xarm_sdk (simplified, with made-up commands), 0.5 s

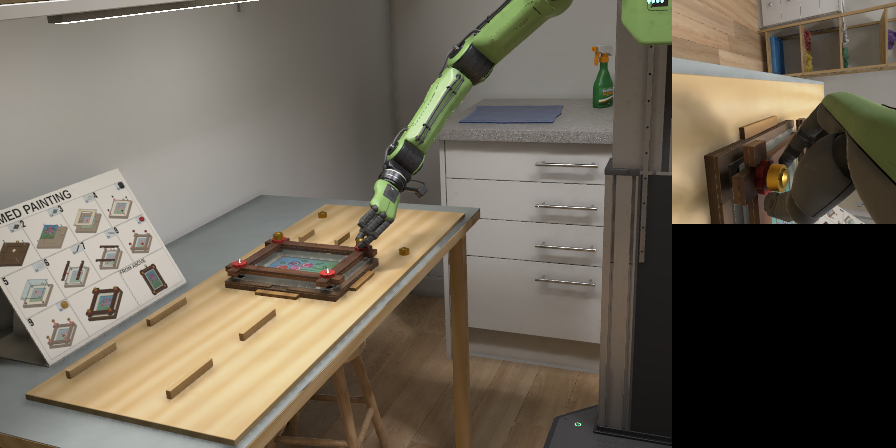R 324 -598 78, 34 -59 -73, 87 49 1, 16, tips 14 25 124, 15 68 125, 7 44 74, -10 41 66. Base. Camera 1850 87 648, -86 -42 -30, -42 91 -7
arm.set_servo_cartesian([324.2, -598.4, 78.0, 179.6, 43.1, 119.1])
arm.set_gripper_position(143)
arm.move_thumb(14.4, 25.1, 124.2)
arm.move_index(15.3, 68.3, 125.2)
arm.move_middle(6.6, 44.2, 73.5)
arm.move_ring(-9.9, 40.5, 65.9)
base.move(0.0, 0.0, 0.0)

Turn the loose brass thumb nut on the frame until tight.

arm.set_servo_cartesian([323.2, -599.1, 77.5, 179.9, 50.5, 128.8])
arm.set_gripper_position(84)
arm.move_thumb(15.2, 28.6, 124.3)
arm.move_index(15.3, 61.7, 124.9)
arm.move_middle(6.6, 43.2, 74.3)
arm.move_ring(-9.9, 40.5, 66.0)
